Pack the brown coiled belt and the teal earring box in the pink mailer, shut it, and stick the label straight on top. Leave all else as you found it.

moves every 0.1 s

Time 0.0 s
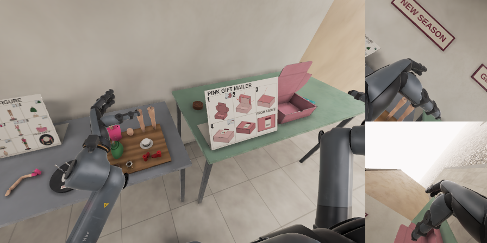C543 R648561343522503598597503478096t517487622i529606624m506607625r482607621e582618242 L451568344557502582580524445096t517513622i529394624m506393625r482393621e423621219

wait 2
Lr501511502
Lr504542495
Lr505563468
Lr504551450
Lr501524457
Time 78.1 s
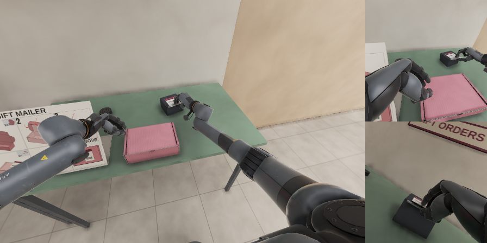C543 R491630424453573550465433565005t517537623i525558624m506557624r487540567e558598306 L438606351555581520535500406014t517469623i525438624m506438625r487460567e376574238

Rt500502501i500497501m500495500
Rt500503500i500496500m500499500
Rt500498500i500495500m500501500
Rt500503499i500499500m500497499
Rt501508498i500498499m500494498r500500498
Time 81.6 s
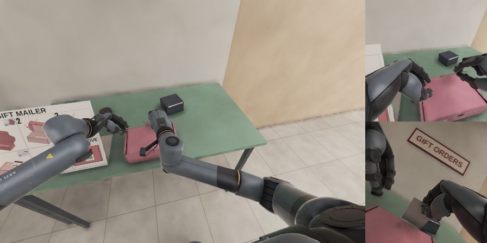C543 R466609366467570564481429568000t517541623i524554624m506553624r487542557e570610289 L440607354553583520531503405014t517469623i525438624m506438625r487460567e377575241

R500511501500498499500 L512508516503507508500
R501512493502499500500 L511507515503507508500
R503513487503500501500t501508497i500494497r500501499 L511507514504508507500
R504514485503500501500m500496498 L511507514504508507500
R503515485503500501500 L511507515503507507500
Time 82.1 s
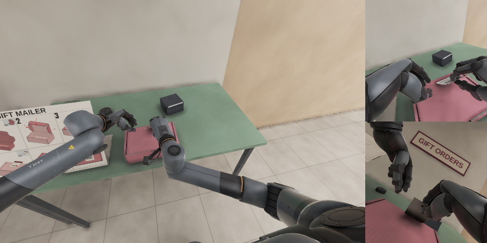C543 R467616362466568565480427565000t517541623i524554624m506553624r486543556e572612284 L446611362543588518515512402014t517469623i525438624m506438625r487460567e381578251

R502517487503500501500 L511507515503507507500
R502518489504500501500e506502492 L511507514503507507500
R502519490504500501500 L507504508502504504500
R502518491503499501500 L502501503
R501511494502499500500
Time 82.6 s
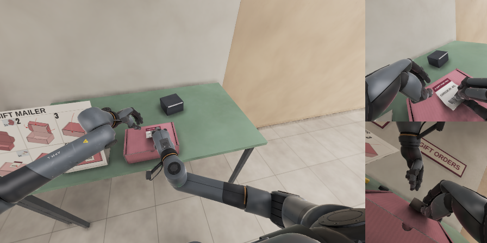C544 R468625356465563569481423561000t517541623i524554624m506553624r486543556e575614279 L450614367537591518505517402014t517469623i525438624m506438625r487460567e385579257

hold
hold
hold
hold
R501500500500502500500 L513506504
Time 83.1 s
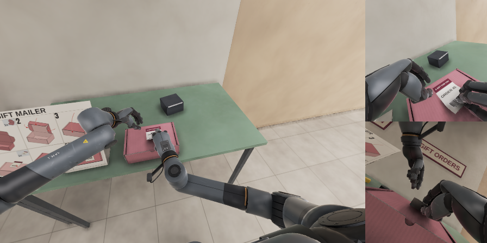C543 R469626355465563570481422560000t517541623i524554624m506553624r486543556e575614279 L450614367537591518505517402014t517469623i525438624m506438625r487460567e385579257

R502500501500503500500 L525512508
R502500501 L529515510
R502500501500501500500 L526514509e516510514
L520514506e513508510
L513513503501501500500
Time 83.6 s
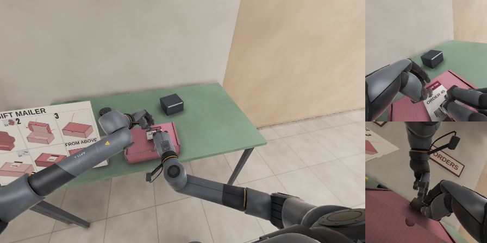C543 R469627356467562571483422560000t517541623i524553624m506553624r486543556e574614278 L462622372537591518505517402014t517469623i525438624m506438625r487460567e393585264

L507514501
L502514499
L501514498
L500512499
L499511499
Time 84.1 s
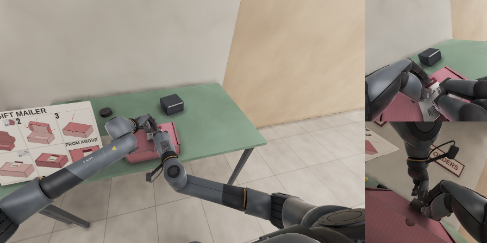C543 R469627356467562571482422560000t517541623i524553624m506553624r486543556e574614279 L464627372537591519504518402012t518467622i525438624m506438624r487460567e396589264

Lt499498500i500502500m500502500r500500499
L499510499t500493499i500505499m500505499r500500497
R499500500 Lt500490497i500506498m500507498
Rt501506498i500496499m500496498 L499509499498499500500t500493498m500505499r500500497
Rt500502499i500499499m500499499 L499509498t499508502i500496501m500498502r500500502
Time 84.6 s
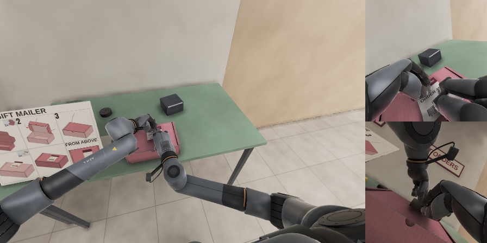C543 R469627356467562571482422560000t517541623i524553624m506553624r486543556e574615279 L464627372537591519504519402000t518458620i524443623m506440623r487460564e396589264

Rt500499500i500501500m500501500
Rt500499500m500501500 L498509497m500497503
R499500501t500498500i500502500m500502500
Rt500497500i500503500m500503500 Lt499505501m500498502
Rt500493500i501506500m500507500r500499502
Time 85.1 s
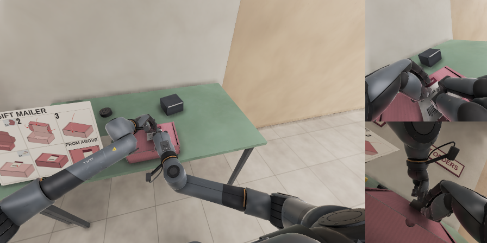C543 R469626356467562571483422560001t516538623i524556624m506556624r486543556e574615279 L464627372537591520505519402010t517465623i525438624m506439624r487460567e395589264

Rt501491501i501506501m500507500r500499505 Lt499506501m500497502
Rt501491501i500505501r500499506 Lt499507502
Rt501493501i500503501r500499505 Lm500497503
R500501500m500501500r500499505 L499510499t499508502
R500501499i500501500r500499504
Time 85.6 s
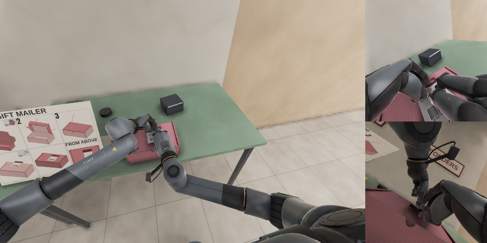C543 R469627356467562571483422560019t517527624i525562625m506563624r487541563e574615279 L464627372537591519505519402011t517466623i525438624m506439624r487460567e396589264

R501500497r500499503 Lt499509502m500496503
R501500495t501500500
R501500494r500500501 Lt498509502m500495502
R501500494t500501500 Lm500495502
R501500494 Lm500495502
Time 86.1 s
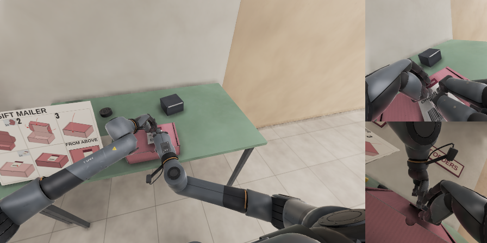C543 R470627354467562571483422560019t517528624i525563625m506563624r487540566e575615278 L464627372537591519505519402014t518468624i525438624m506438625r487460567e396589264

R501500494t500501500
R502501496t500502500 Lm500495502
R502501493 Lt497508501
R502500489
R503500488
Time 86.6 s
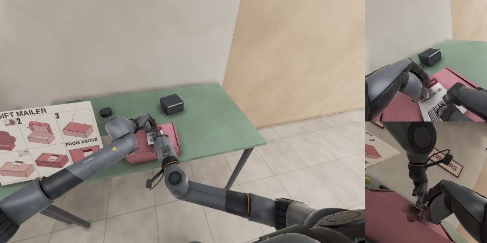C543 R471626349467562571482422560017t517530624i525563625m506563624r487540567e576615275 L464627372537591519505519402013t518468624i525438624m506438625r487460567e396589264

R503500489
R502501494
hold
Lt496509501
hold
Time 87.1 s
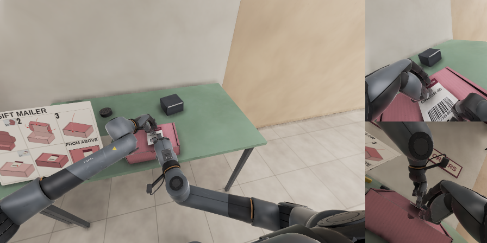C543 R472626346467562571482422560017t517530624i525563625m506563624r487540567e578616273 L464627372537591519505519402013t518468624i525438624m506438625r487460567e396589264

hold
R499500501
R506495493i500501500m500501500 Lm500495501
R519487479499499500500e524494489
R532480478499496500500t499495500i500505500m500505500e541483489 L500511495
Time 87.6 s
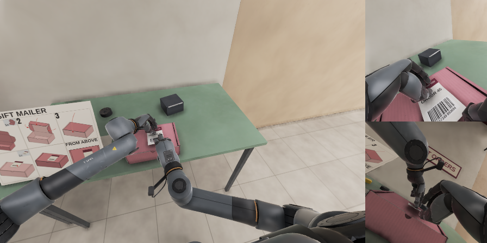C543 R475623341467563571482422561018t517530624i525564625m506563624r487540567e583614271 L465627372537591519505518402014t518468623i525438624m506437625r487460567e396589264

R538475491500491500500 L502510488t495509502
R540472506500486500500t500496500i500504500m500504500 L504509481
R542470513500483500500t500493500i501507500m500507500 L505509478m500502500
R540470515500483500500t500496500i500504500m500504500 L505509478t497514502m500503500
R537471515501484500500t500492500i501508500m500508500e540438497 L505509480m500504500
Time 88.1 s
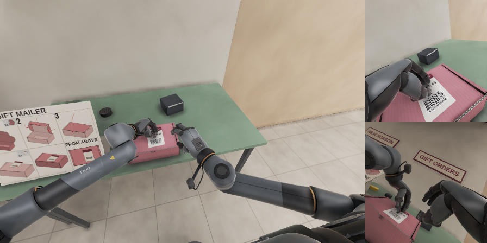C543 R496608342450563560468422554034t517522624i526572625m506572624r487540567e611589270 L466627364537591519505519402013t515466623i525438624m506433626r487460567e393592259

R531476513500486500500t500492500i501508500m500508500e527450493 L505508481t498514502m500504500
R518488508499492500500 L505507480m500503499
L504508481t499513502m500503499
L503507488m500502499
L501507494
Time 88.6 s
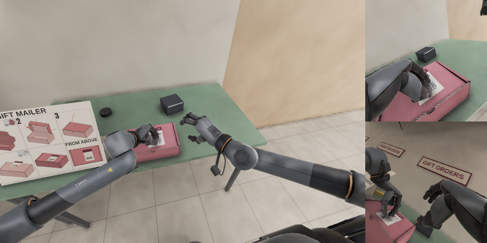C543 R505601345443563553461422550049t517514624i527580625m506580625r487540567e618576268 L469627356537591519505518402014t516469624i525438624m506438625r487460567e392593254

Lt499512502
hold
L499507501500500500500
L497506510504500501500e502501502
L494506520507500502500t498510501e505504504
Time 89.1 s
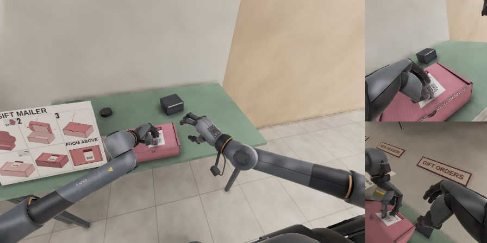C543 R505601346443562553462422550049t517514624i527580625m506580625r487540567e618576268 L468627358536590522504522403023t518478625i525438624m506438625r487460567e392593255

L493507525508500503500t497504500e509508504
L492509527509500503500t496497499e511510504
L491510527509499502500t496492499e510509503
L491510524507499502500t495490498e510509504
L492509521505499502500t495491498
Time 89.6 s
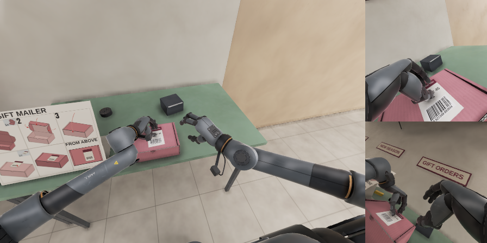C543 R505601346443562553462422550050t517514624i527580625m506580625r487540567e618576268 L465626371533588534503535406018t519473624i525438624m506438625r487460567e396595258

L493508519t494493499
L494507517502500501500
L495505515
L496505514
L496505513t498504501
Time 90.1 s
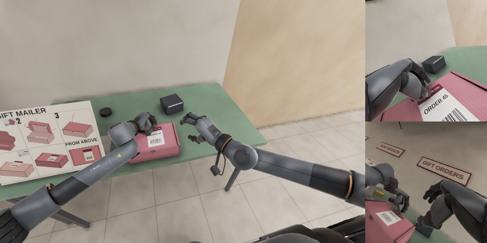C543 R505601345443562553462422550050t517514624i527580625m506580625r487540567e618576268 L463626378533587536503537407010t515465623i525438624m506438625r487460567e399595262

L496505509t498505501
hold
Lt499506501
hold
L498501501t499510501i500496500m500496500
L494483499500499499500t498513501i500495500m500495500
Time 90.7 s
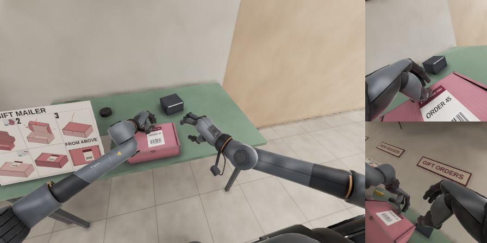C543 R505601345443563553462422550050t517514624i527580625m506580625r487540567e618576268 L462625379533588536503537407017t516470623i525436624m506436624r487460567e399594263

L489464495499498498500i500497500m500497500
L485458488496496495500t501507500i501494500m500494500e477475496
L484464480492494492500t502500500i500497500m500497500
L482470475490493490500t502502500i501493500m500493500
L481473473489492489500t501500500i500497500m500497500
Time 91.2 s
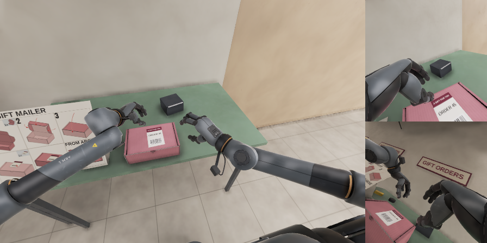C543 R505601345443563553462422550050t517514624i527580625m506580625r487540567e618576267 L454606370541586530517525405033t516479624i526429624m506429625r487460567e388584258

L481473473489491488500t501505500i501493500m500493500
L481474473489491488500t500502500i500498500m500498500
L481474472488492488500t500507500i501493500m500493500
L483476474489493489500
L490485485494495494500
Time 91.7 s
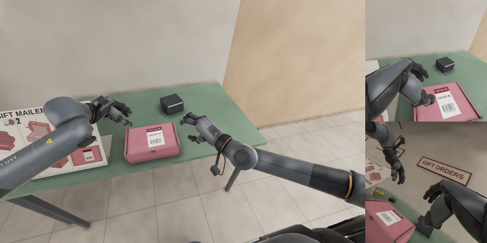C543 R505601345443562553462422550050t517514624i527580625m506580625r487540567e619576268 L445593356555581521534501406048t517485624i526421624m506421625r487460567e379574247

hold
L500501500499500500500
hold
L499500500
hold
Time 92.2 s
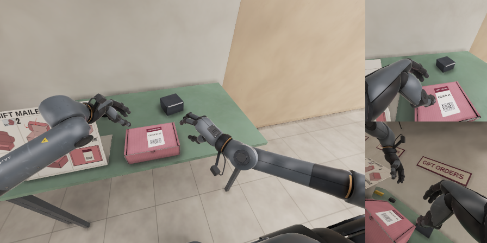C543 R505601345443563553462422550050t517514624i527580625m506580625r487540567e618576267 L445593355555581520535500406050t517486624i527420624m506420625r487460567e378573246

hold
hold
hold
hold
hold
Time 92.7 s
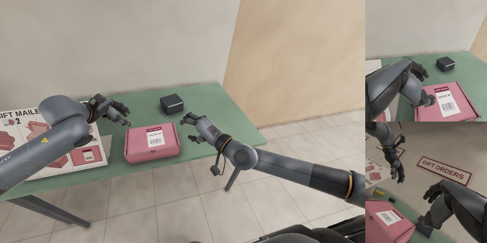C543 R505601345443563553462422550050t517514624i527580625m506580625r487540567e618576267 L444593355555581521535500406050t517486624i527420624m506420625r487460567e378573246

hold
hold
hold
hold
hold
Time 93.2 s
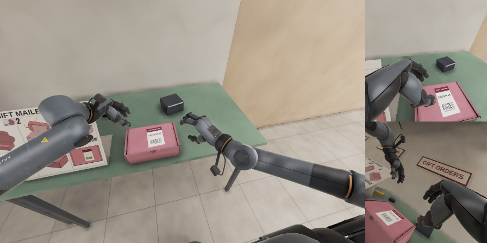C543 R505601345443563553462422550050t517514624i527580625m506580625r487540567e618576267 L445593355555581521535500406050t517486624i527420624m506420625r487460567e378573246

done
